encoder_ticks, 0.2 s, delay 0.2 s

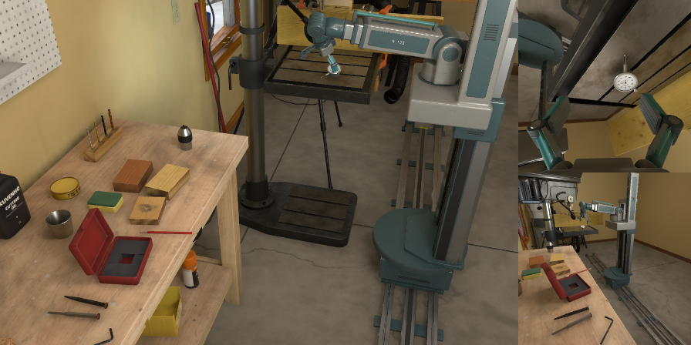R joints -10 98 12 12 -30 -111 -36, 488 -30 105, -16 -50 -85, 64 -71 30, 96. Torso joints 693. Base. Camera 174 1948 954, 25 -78 -58, -96 -29 -2
1935,3162,12,12,1710,788,1644,96,693,0,0,2048

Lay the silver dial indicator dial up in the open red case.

2020,3117,10,10,1651,862,1561,96,693,0,0,2048
